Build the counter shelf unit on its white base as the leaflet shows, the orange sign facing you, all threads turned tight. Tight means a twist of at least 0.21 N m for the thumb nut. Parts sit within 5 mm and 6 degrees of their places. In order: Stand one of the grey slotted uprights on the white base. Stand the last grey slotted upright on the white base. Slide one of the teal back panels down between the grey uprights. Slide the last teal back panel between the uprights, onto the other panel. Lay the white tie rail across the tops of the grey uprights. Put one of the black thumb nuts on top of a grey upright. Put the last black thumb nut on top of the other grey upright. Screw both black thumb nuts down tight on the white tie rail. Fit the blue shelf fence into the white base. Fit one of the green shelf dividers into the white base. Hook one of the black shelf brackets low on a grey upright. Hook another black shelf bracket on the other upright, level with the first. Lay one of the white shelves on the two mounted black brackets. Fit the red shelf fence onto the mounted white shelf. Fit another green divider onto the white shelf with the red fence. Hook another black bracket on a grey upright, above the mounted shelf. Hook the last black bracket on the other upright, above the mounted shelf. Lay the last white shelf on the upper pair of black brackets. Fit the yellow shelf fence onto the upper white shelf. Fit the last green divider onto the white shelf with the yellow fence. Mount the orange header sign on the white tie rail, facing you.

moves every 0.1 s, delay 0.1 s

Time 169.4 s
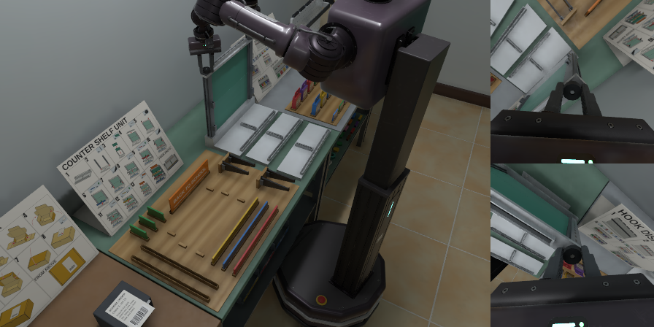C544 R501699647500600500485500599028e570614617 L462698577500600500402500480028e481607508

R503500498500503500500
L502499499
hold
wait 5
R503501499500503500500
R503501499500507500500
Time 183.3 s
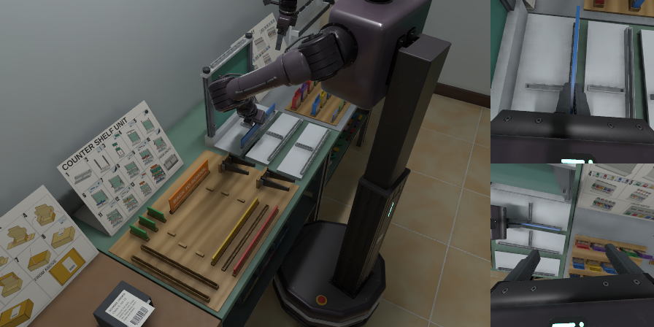C544 R534700639488599506524497597110e613610637 L512771595528582550587500451005e485670498

L500502499
L501503499
L501504499
L501505499
L501505499
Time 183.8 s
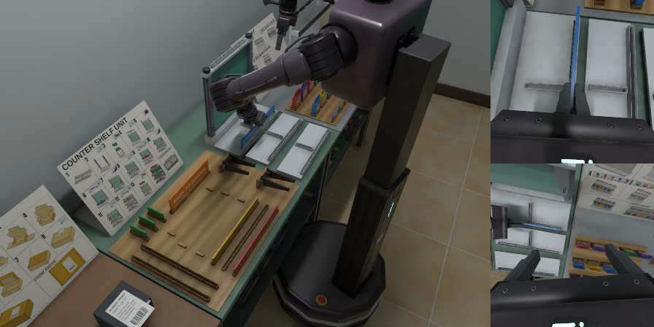C544 R534700639488599506524497597110e613610637 L512774595528582550587500451005e486672499

L500504499
L499504499
L500504498e502500506
L501504499
L501505499
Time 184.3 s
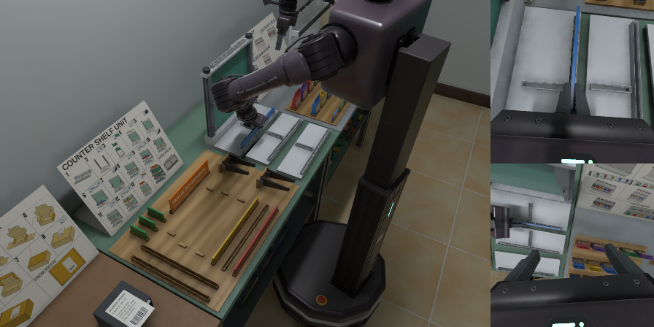C544 R534700639488599506524497597110e613610637 L512777595528582550587500451005e487672500

L500504499
hold
hold
hold
L500500498500500500517
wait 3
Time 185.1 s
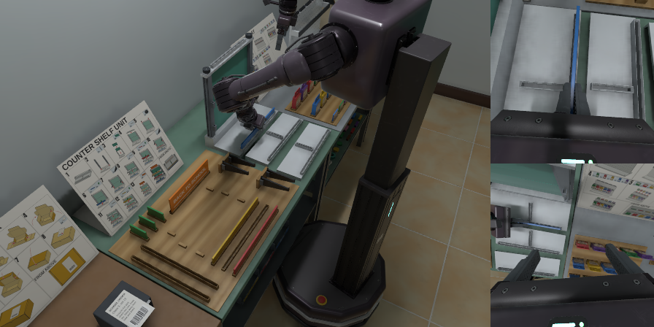C544 R534701639488599506524497597110e613610637 L512778595529582550587500451005e488673501

L501500499
hold
L500497498
L498492495
L495486491
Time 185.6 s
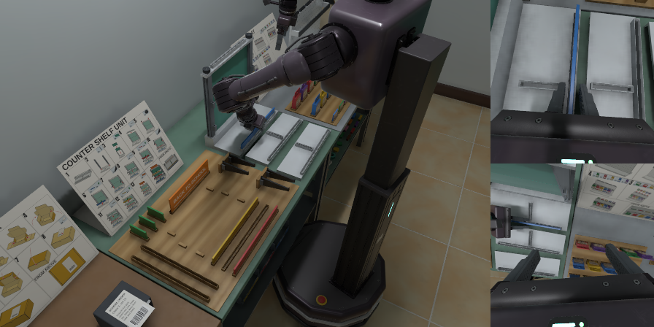C544 R534700639488599506524497597110e613610637 L512777594528582550587500451022e487672499

L493480487
L489477481499500500500
L484476473496500500500
L476477465492499499500e484475480
L469479455488497499500
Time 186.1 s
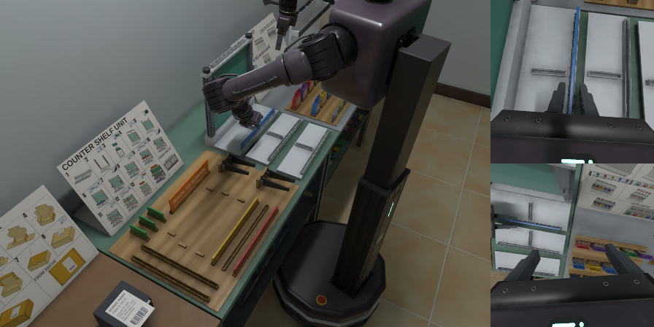C544 R534700639488599506524497597110e613610637 L505766584528584547587498451022e479663488

L464481449485495500500
L462484446484494500500
L461486446484492501500
L460486446484490503500e495479482
L460487446485488504500e496479483
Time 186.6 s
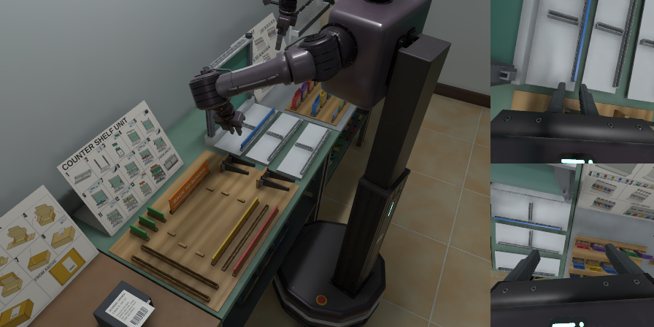C544 R534700639488599506524497597110e613610637 L485757556523594525593487465022e475650473

L460488447487487505500
L460489447489485507500
L461489447491482508500
L462491448493480509500
L462493450496479510500
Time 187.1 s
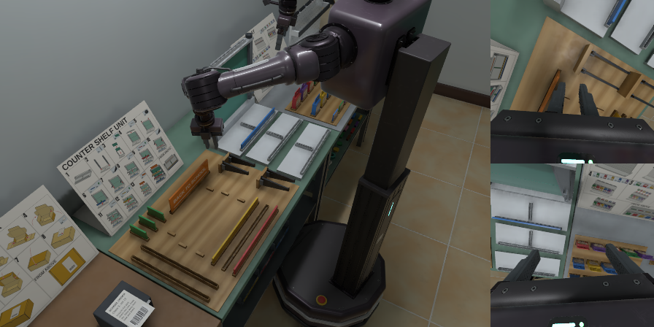C544 R534700639488599506524497597110e613610637 L465751530509599511599492492022e476643460

L463495451500477510500
L465497452503476511500
L467499453505475511500
L468502455508474510500
L468505456510475509500
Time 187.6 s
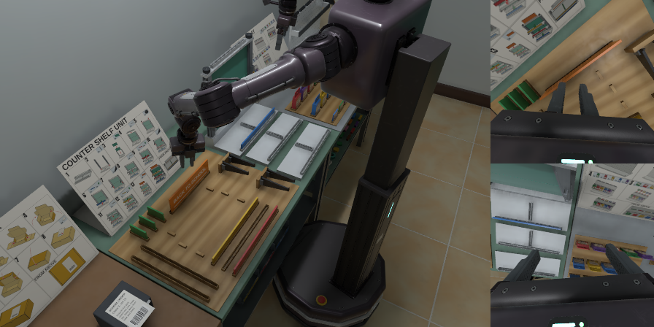C544 R534700639488599507524496597110e613610637 L443749500483598511590511541022e487638437

L469509456511475508500
L471512455513476508500
L471516454513478507500
L471520453513481505500
L473524453511485504500
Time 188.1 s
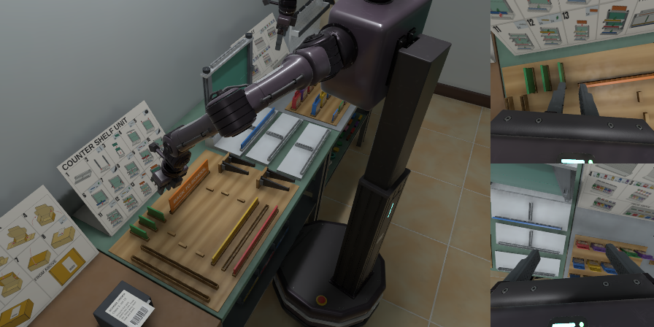C544 R534700638488599507524496597110e613610637 L426757475463591520561508579022e492637430

L475524456509490503500e490515514
L480521463506494502500
L484515473
L492512482501499500500
L496506491
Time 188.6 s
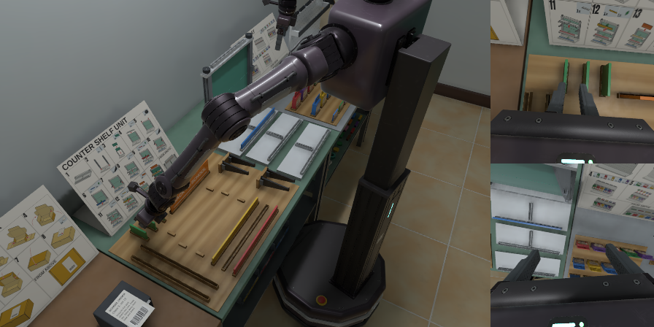C544 R534700639488599507524496597110e613610637 L414768454457587524549500587022e488646437

hold
hold
hold
hold
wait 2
L502498501
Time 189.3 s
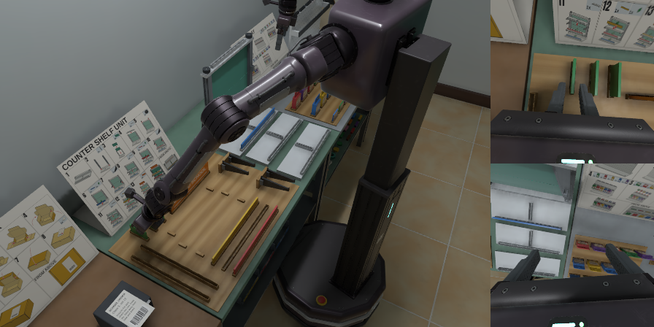C544 R534700639488599507524496597110e613610637 L413769452457587525549500587022e488646437

hold
L502498501
hold
hold
L499503501
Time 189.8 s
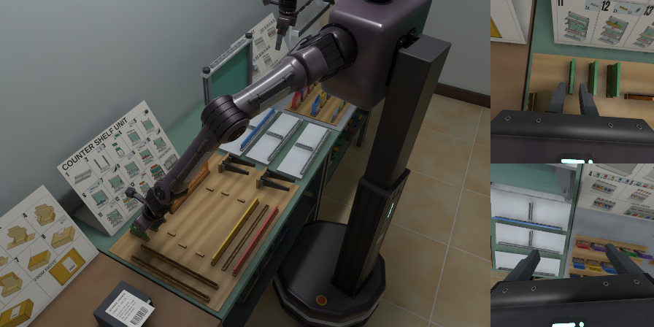C544 R534700639488599507524496597110e613610637 L413769453457587525549500587022e488646437

L496508503
L494513505
L493516505
L494516505
L494514505
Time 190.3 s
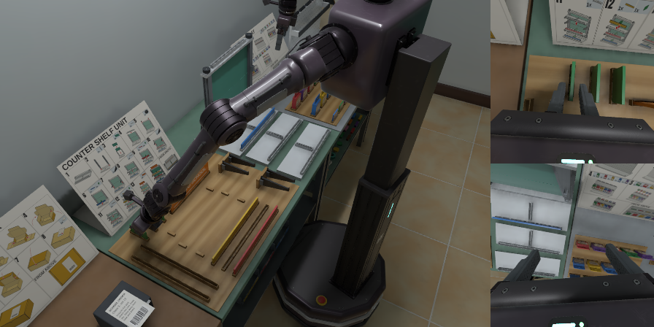C544 R534700639488599507524496597110e613610637 L410776455457587525549499587022e486655444

L496509504
L499505502
L500501500
hold
hold
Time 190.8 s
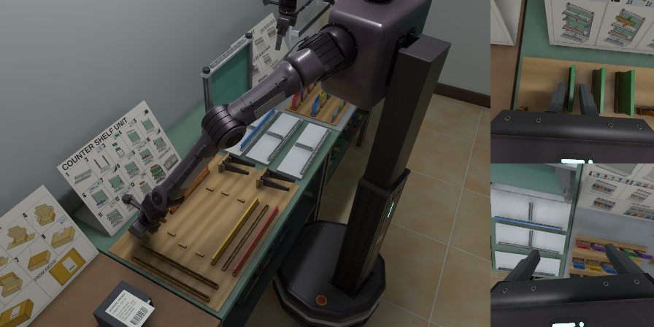C544 R534700639488599507524496597110e613610637 L408780456457587525549500587022e486660448

L502498500500500500478
hold
hold
hold
hold
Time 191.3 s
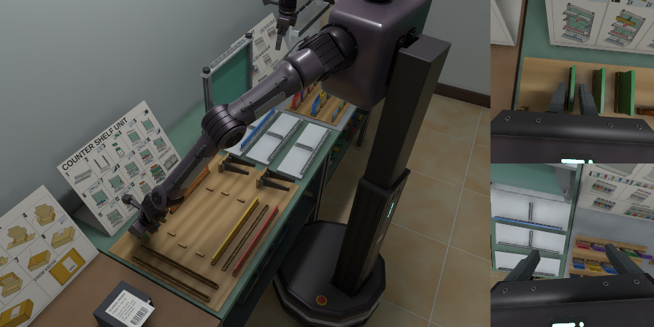C544 R534700639488599507524496597110e613610637 L408780456457587525549499587007e486660447

hold
hold
hold
L501493500
L501486500
L502477500
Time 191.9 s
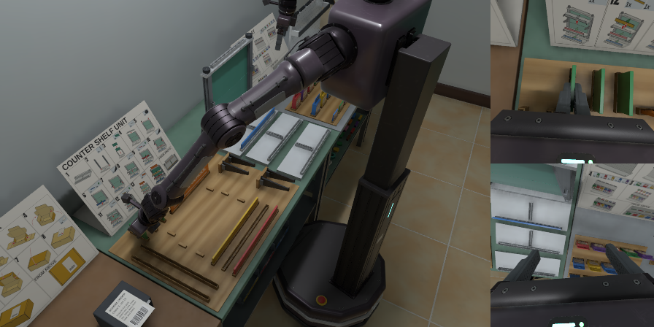C544 R534700639489599507524496597110e613610637 L408778456457587525549500587005e486657446

L503469501499501500500
L508463505498502499500
L514461510497504497500
L522464518495506495500
L530470527494508494500
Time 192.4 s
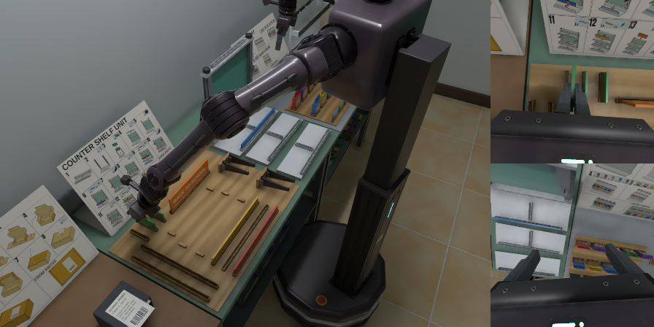C544 R534700638489599507524496597110e613610637 L412761459460589523552502585005e488642436

L537476537493508493500
L540482544492508493500
L541487548493508493500
L541491550494508494500
L539494551494506495500e484503517
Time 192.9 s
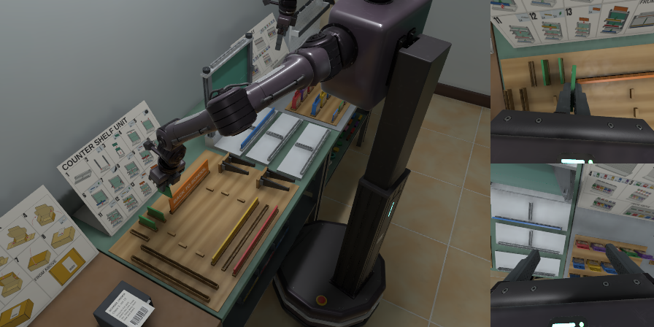C544 R534700639488599507524496597110e613610637 L432750481474595516565505576005e492635430

L538495553495505496500
L536496554496504497500
L538499553497503497500
L536499554498503498500
L535499554499502498500e479507543
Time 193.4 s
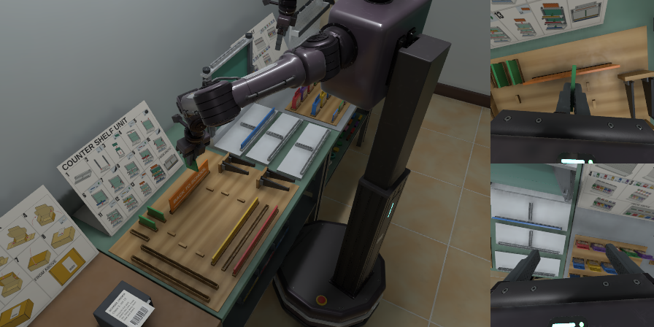C544 R534700639489599507524496597110e613610637 L453749514482598510572506569005e481640445

L534500555
L533501556
L533503555500499501500
L532503556501498502500
L531504556503498502500e498514556
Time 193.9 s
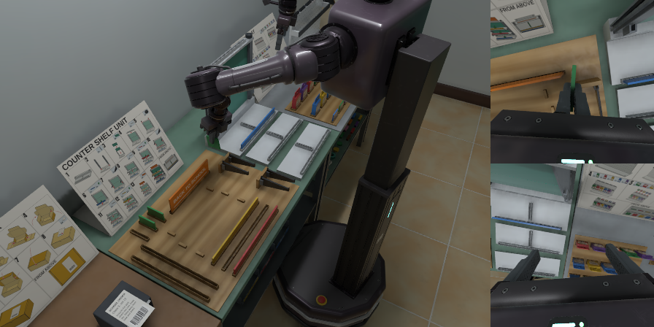C544 R534700639488599507524496597110e613610637 L469750542482598510572506570005e474645467

L531505556504497503500e503514557
L530506556505495504500e509517557
L530509555505494504500e514519555
L528511555507493506500e519520552
L528513553508492507500e525522550
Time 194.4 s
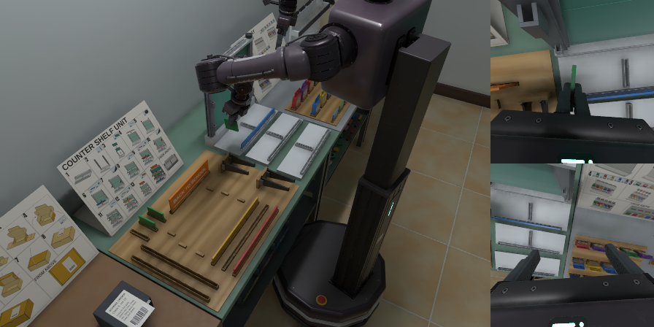C544 R534700639488599507524496597110e613610637 L486755576473595516563505577005e479656503

L528517550509491508500e531525546
L526521546510491508500e536532536
L522523536509492507500e535535522
L517522524506494505500e531528515
L511517513504497503500e521515512
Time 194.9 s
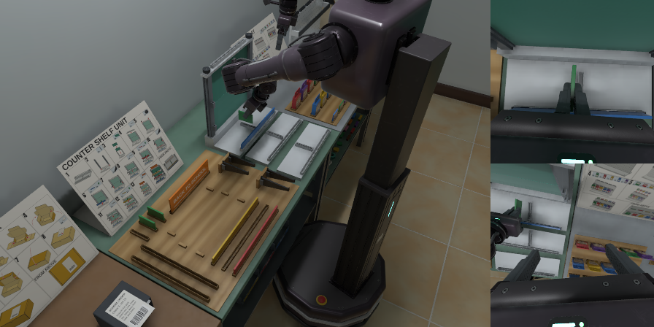C544 R534701639488599506524497597110e613610637 L499766599459588523551501586005e494669518

L506510507
L501505502
L499501499500500500500
hold
L500499498
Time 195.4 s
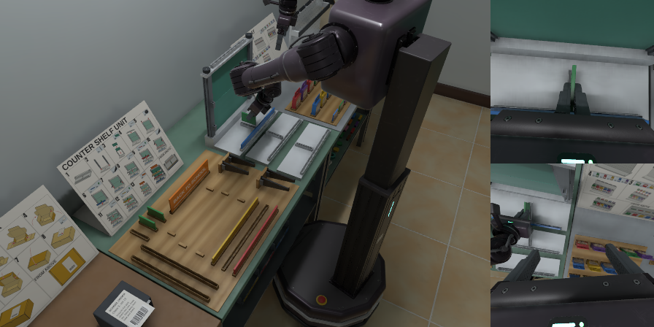C544 R534700639488599506524497597110e613610637 L501770602457587525549500587005e500673522

hold
hold
L500500497
L499500497
L499500497
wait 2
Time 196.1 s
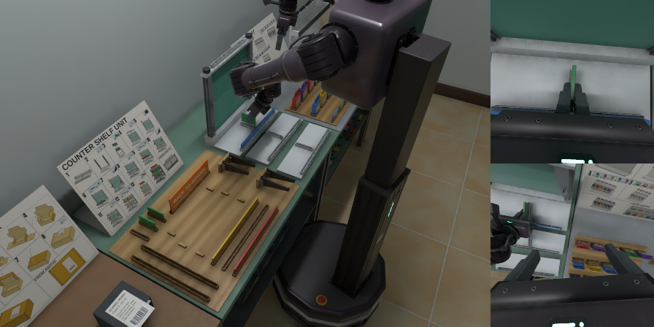C544 R534700639488599506524497597110e613610637 L501770601457587524549500587005e499673522

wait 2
L500502499
L499504499501499501500
L500505499
L500504499
L500504498
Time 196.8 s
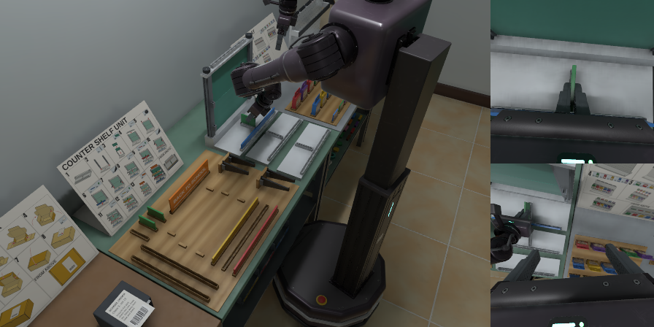C544 R534700639488599506524497597110e613610637 L500772602456586525549500587005e500674522

L501505498
L501505499
L500504499
L499504499
L500504499
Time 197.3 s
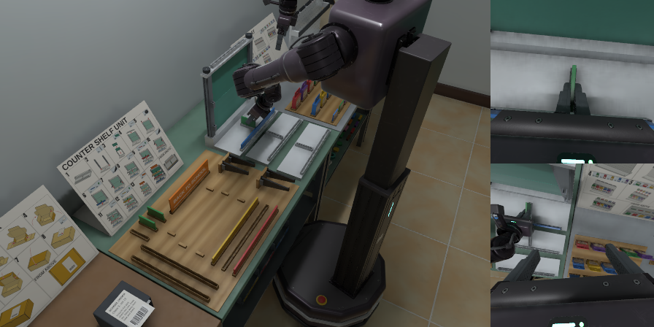C544 R534700639488599506524497597110e613610637 L500776602456586525549500587005e502675523

L500503498
hold
L500500498
hold
L500500498500500500517
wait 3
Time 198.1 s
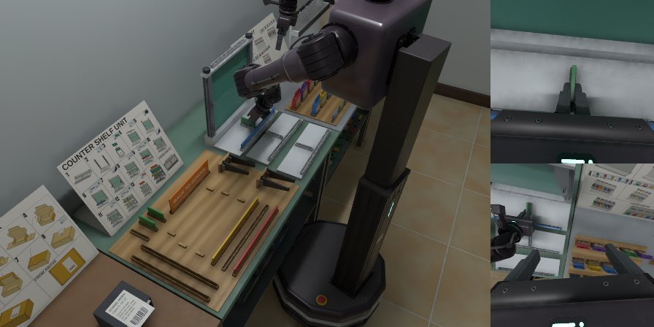C544 R534700639488599506524497597110e613610637 L500776602456586525549500587005e502675523

hold
hold
hold
R502502495 L502495498
R504506491 L505490496
R507512484501502501500 L507484494
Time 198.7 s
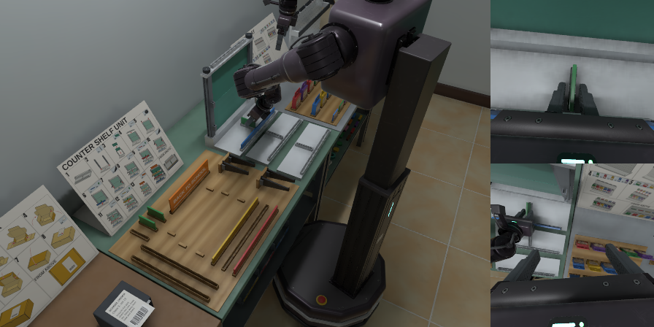C544 R534701639488599506524497597110e613610637 L501776601456586525549500587022e502675522

R510517478502504502500 L510479493
R514524472502506504500 L511474491500502500500e491501488
R516529468503508505500 L510471490501505500500
R515527469502508504500 L504468488503511500500
R511522473501505503500 L498465485505517500540
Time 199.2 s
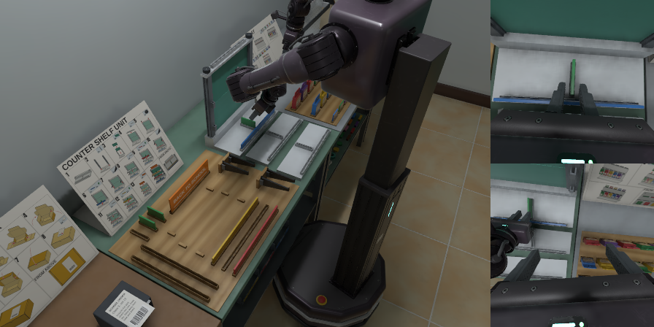C544 R542714625483598512535495594110e617618639 L506762597458586529554498584022e493673513

R507515481501503502500e496506501 L494464481505523501540e461462469
R505509488 L494463479505526501540e462454466
R503504494 L495461477505528502540e469453461
R502501497 L498461476504528503540e475456456
L499460475504527503540e483460452
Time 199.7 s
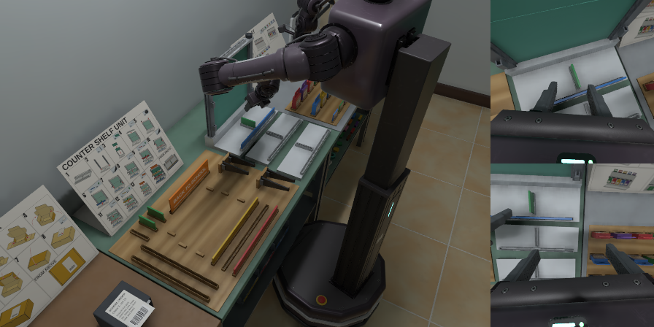C544 R545720618482597513539495592110e616620639 L504744588472582550583494555056e477654497

L500460474504527503539e489463448
L501460474504526503500
L501462474504524503500
L501467476503519503500
L500472479501513502500
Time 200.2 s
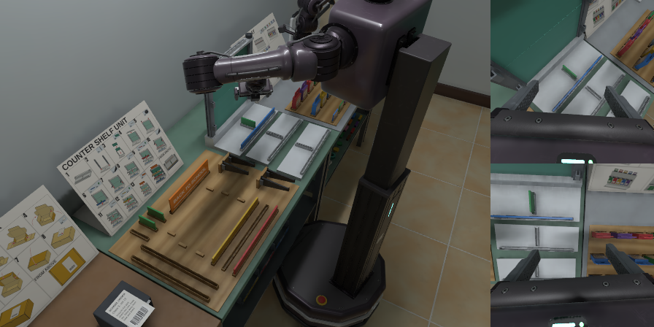C544 R545720618482597513539495592110e616620639 L504720573498576565600498505110e474634463

L500481485500507501500
L500488491500503500500
L500495496
L500498498
hold
